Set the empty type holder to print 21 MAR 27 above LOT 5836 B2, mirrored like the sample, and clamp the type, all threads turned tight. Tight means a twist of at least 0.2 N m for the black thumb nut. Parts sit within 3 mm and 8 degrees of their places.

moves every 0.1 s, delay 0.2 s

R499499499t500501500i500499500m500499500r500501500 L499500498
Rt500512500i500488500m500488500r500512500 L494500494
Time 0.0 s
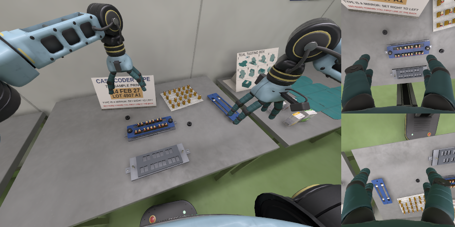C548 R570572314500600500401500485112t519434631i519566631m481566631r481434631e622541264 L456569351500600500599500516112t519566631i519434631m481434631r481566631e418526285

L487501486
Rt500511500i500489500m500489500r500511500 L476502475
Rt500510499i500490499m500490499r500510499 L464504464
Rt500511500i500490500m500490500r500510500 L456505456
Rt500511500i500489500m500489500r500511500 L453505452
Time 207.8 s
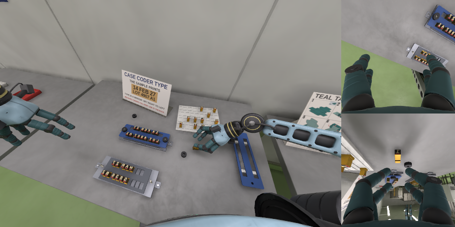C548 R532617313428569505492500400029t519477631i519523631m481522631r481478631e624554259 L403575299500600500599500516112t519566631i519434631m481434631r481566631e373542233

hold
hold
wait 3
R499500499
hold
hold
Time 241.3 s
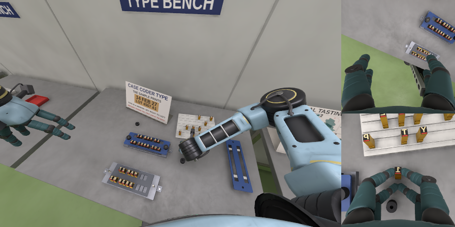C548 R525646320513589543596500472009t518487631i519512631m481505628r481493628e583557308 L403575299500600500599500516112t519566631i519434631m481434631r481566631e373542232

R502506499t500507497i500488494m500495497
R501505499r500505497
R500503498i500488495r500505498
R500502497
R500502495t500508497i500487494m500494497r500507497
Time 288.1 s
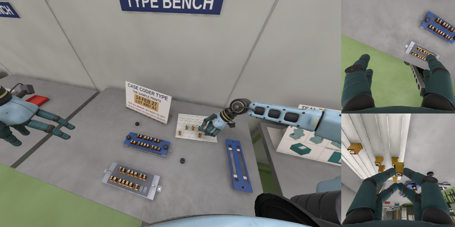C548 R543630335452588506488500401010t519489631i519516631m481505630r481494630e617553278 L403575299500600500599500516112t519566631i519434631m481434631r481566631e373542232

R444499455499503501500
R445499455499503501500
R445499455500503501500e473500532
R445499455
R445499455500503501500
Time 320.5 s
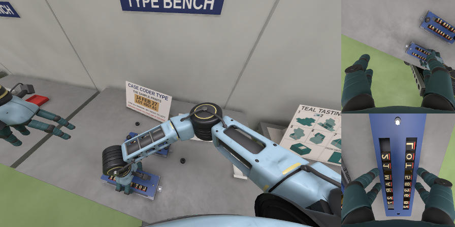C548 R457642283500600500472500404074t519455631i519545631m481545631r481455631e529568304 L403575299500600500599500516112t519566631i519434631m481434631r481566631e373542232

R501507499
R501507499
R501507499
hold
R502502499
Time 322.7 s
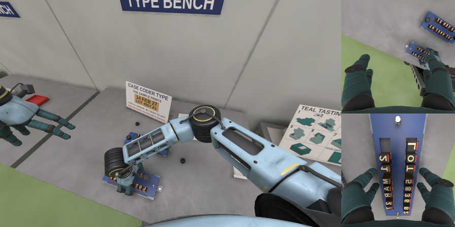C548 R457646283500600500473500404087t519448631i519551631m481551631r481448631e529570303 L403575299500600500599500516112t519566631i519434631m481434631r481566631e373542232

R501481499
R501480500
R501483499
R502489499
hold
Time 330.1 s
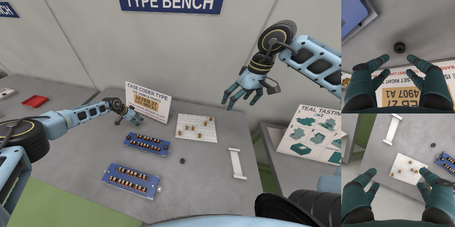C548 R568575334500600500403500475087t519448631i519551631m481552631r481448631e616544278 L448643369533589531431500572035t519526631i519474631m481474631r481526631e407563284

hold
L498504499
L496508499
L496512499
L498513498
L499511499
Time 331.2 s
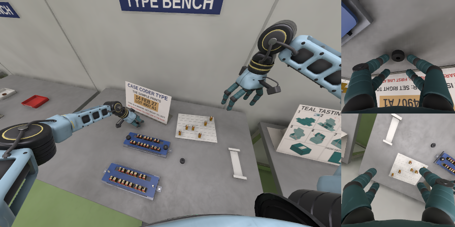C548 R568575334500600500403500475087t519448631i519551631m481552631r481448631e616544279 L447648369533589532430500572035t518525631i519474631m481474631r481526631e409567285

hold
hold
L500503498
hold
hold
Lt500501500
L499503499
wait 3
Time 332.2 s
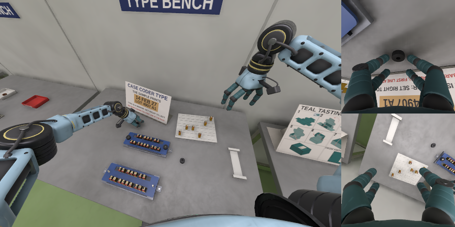C548 R568575334500600500403500475087t519448631i519551631m481552631r481448631e615544279 L447648369533589531430500572036t518526631i519474631m481474631r481526631e409567285

Lt500491501i500510501m500506500r500494500
Lt500490500i500510500
Lt500495500i500505500
Lt500496500i500507500m500506500r500494500
L499504500501500501500t500498499i500505499m500503499r500497499
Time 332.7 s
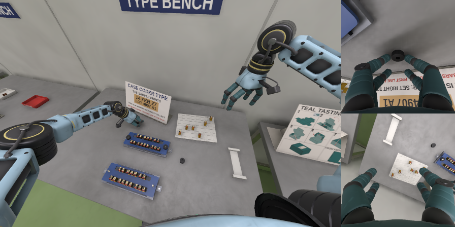C548 R568575335500600500403500475087t519448631i519551631m481552631r481448631e615544279 L447648370533589531430501572025t518518631i519478632m481479631r481521631e409567286

Lt500493498i500511497m500509497r500491497
Lt500490496i500518494m500513495r500487495
Lt500490496i500519493m500514494r500486494
L498498499t500490497i500519494m500510496r500490496
L498487499
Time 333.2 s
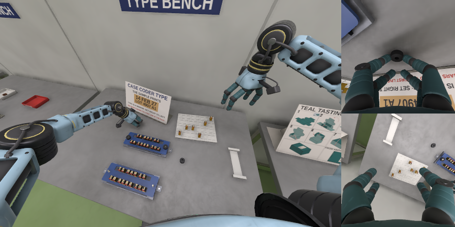C548 R568575335500600500403500475087t519448631i519551631m481552631r481448631e615544279 L447648370532589531430500572021t518516630i519479631m481492627r481508627e409567286

L498474494501502500500m500503499r500497499
L497462486501505500500t500493498i500513496m500498501r500502501e478472492
L495462472500510500500t500494498i500511497m500496502r500504502
L492471458500516500500m500497501r500503501
L489483446499520500500t500493497i500512496m500499500r500501500
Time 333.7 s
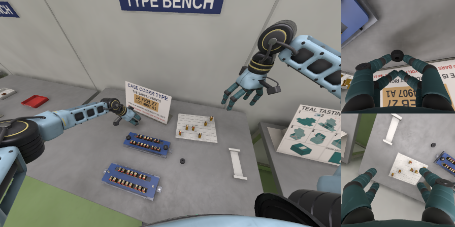C548 R568575334500600500403500475087t519448631i519551631m481552631r481448631e616544278 L447638365533589531434499575021t518517631i519480631m481492627r481508627e403559282

L487492440499523499500t500492498i500514496m500502500r500498500
L487497438499524499500t500491497i500515495m500503499r500497499
L487499437499525499500t500490497i500517495m500504499r500496499
L487499437499525500500t500491497i500515495m500502499r500498499
L487499436499525500500t500492497i500514496m500500499r500500499
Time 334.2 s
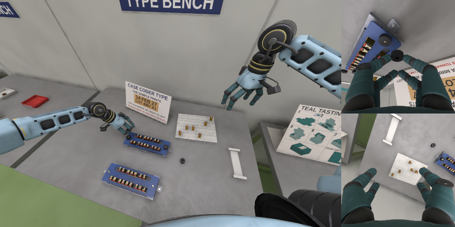C548 R568575334500600500403500475087t519448631i519551631m481552631r481448631e616544278 L442634342541589519460499592021t518516631i519480631m481493627r481507627e387555268

L487500436499525500500t500493498i500512496m500498501r500502501
L487500437499525500500t500494498i500511497m500497501r500503501
L486500437499525499500m500498501r500502501
L486500437499524499500e485496462
L487500439499523499500i500512496e488497463
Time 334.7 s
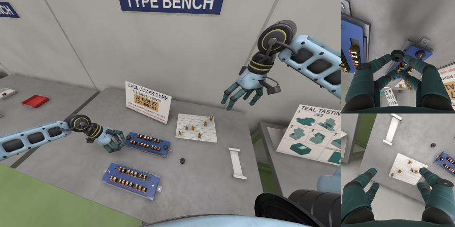C548 R568575334500600500403500475087t519448631i519551631m481552631r481448631e616544279 L436634316545589503494499600021t518516631i519479631m481491628r481509628e377555252

L488500443499522500500
L490501451499519500500
L492502463499515500500
L495503475499510500500
Li500510497m500499501r500501501
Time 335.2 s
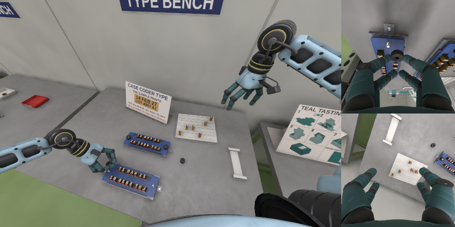C548 R568575335500600500403500475087t519448631i519551631m481552631r481448631e616544279 L431634294544589490523499597021t518517631i519480631m481491628r481509628e373554237

L499501494t500496499i500507498m500496502r500504502
Li500506498m500495502r500505502
Lm500496501
Lt500496499i500507498
L500500499r500501500
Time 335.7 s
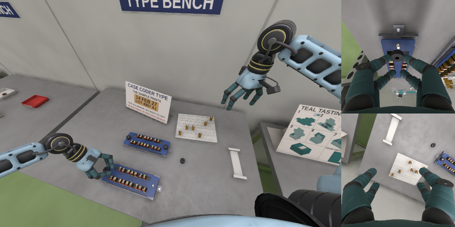C548 R568575335500600500403500475087t519448631i519551631m481552631r481448631e616544279 L430635290544589488527500596022t518517631i519479631m481487630r481513630e373554236

L499504500
L498509502i500508498m500501500r500499500
L498511501
L499510501
L500507500
L500506499
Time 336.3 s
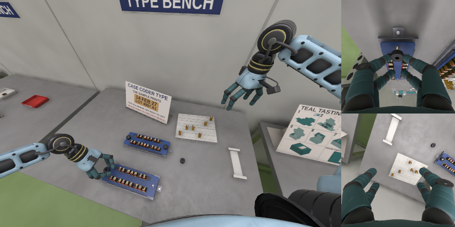C548 R568575335500600500403500475087t519448631i519551631m481552631r481448631e616544279 L429638291544589487527500596022t518517631i519479631m481486630r481514630e373555237

L500505499
L500505499
Li500506498m500499500r500501500
L500502499
hold
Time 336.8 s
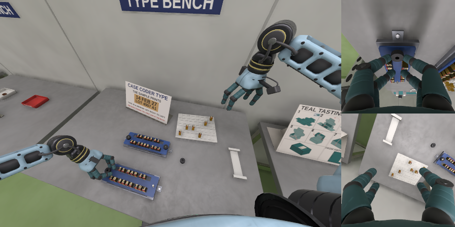C548 R568575334500600500403500475087t519448631i519551631m481552631r481448631e616544279 L429640291544589487527500596022t518517631i519479631m481487630r481513630e373556238

hold
Lt500497499i500505499
Lt500499500i500502500
Lt500501500i500499500m500499500r500501500
Lt500503500i500497500m500497500r500503500
Lt500505500i500495500m500494500r500506500
Lt500506500i500495500m500493501r500507501
Lt500504500i500499500m500494501r500506501
Li500501500m500496501r500504501
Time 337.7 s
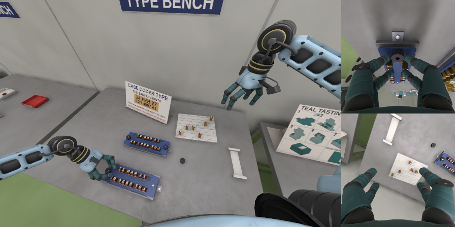C548 R568575334500600500403500475087t519448631i519551631m481552631r481448631e616544279 L429641291544589487527500596031t518522632i519475631m481481630r481519630e373556238

L501499499m500497501
L506499497r500502500
L511500496
L512500502t500499500
L509500509
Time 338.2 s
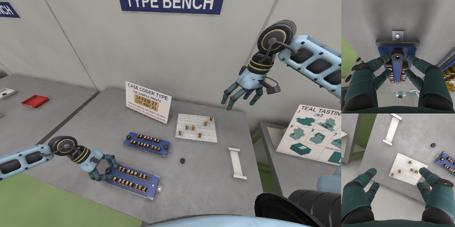C548 R568575334500600500403500475087t519448631i519551631m481552631r481448631e616544279 L431641291544589488527500596032t518524632i519476631m481477631r481523631e373556239

L499500511
L489500508
L482500508i500503499
L479499506i500507499
L481500493i500510498
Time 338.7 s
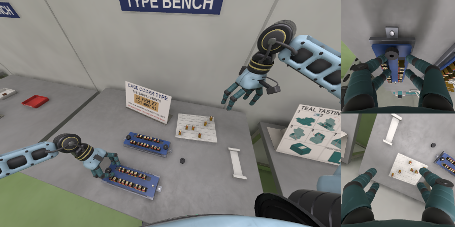C548 R568575335500600500403500475087t519448631i519551631m481552631r481448631e615544279 L430641294544589487527501596038t518523631i519469632m481477631r481523631e373556242

L486500478i500511498
L498500474
L509499481i500501500
L516499487i500498500
L520500491t500496499
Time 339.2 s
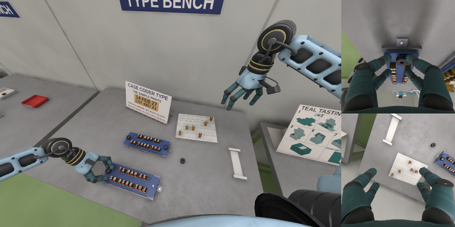C548 R568575334500600500403500475087t519448631i519551631m481552631r481448631e616544279 L426641289543589488527500596032t519527632i519479631m481477631r481523631e373556234

L520500504
L516500519t500491498e505499531
L504499522t500492498
L491499518t500498499
L483500512t500501500
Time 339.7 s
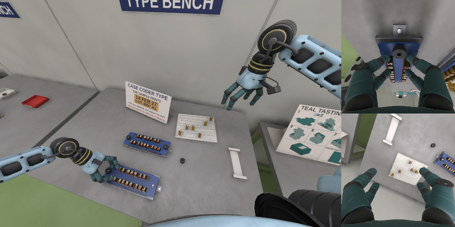C548 R568575334500600500403500475087t519448631i519551631m481552631r481448631e616544279 L432641292543589487527500596030t519522631i519476631m481477631r481523631e373556241

L480500508
L481500493t500502501i500509499
L486500477i500511499
L497500474i500507499
L509499480i500501500
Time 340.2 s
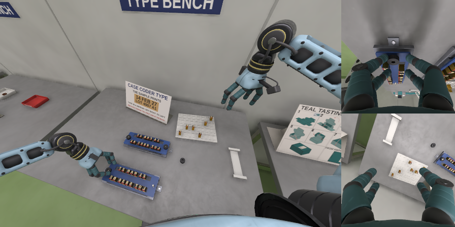C548 R568575335500600500403500475087t519448631i519551631m481552631r481448631e616544279 L426641292544589487527500596032t519523631i519476631m481477631r481523631e373556237

L517499488
L521500491
L521500505t499493499
L516500519t499491498i500499500
L503499522t499492498
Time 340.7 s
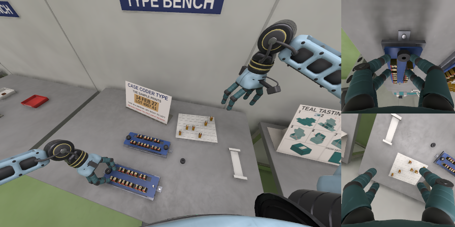C548 R568575334500600500403500475087t519448631i519551631m481552631r481448631e616544278 L431641287543589488527500596034t519528632i519477631m481477631r481523631e373556235

L491500517t500499500
L483500511
L480500507t500502501i500505499
L481500493i500509498
L486500478t500501500i500510498
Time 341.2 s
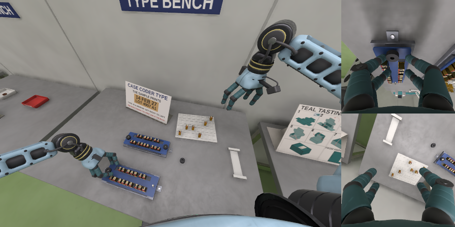C548 R568575335500600500403500475087t519448631i519551631m481552631r481448631e615544279 L428641295544589487527501596037t519522631i519469632m481477631r481523631e374556241

L498499474
L509499481i500501500
L517499487
L521500491i500498501
L521500504t499493499e503499520
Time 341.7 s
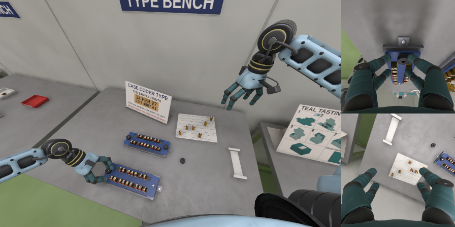C548 R568575334500600500403500475087t519448631i519551631m481552631r481448631e616544279 L428641288543589488527499596035t519529632i519478631m481477631r481523631e373556234

L516500519t499491499i500499500
L503499523t500492499
L490500518t500499500
L483500511
L480500507t500502500
